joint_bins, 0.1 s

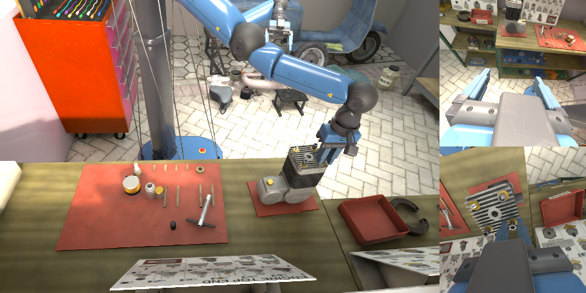R joints 10 60 32 0 -92 -130, 720 -332 237, 0 1 -100, 87 49 0, 21. L joints 30 -6 126 63 -111 -68, 408 189 277, 33 -77 -54, -92 -39 0, 94. Torso joints 775. Base. Camera 612 -946 803, -24 65 -72, 90 43 8

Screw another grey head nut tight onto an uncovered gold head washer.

128 127 131 127 127 128 0 128 128 128 128 128 128 255 128 128 128 128
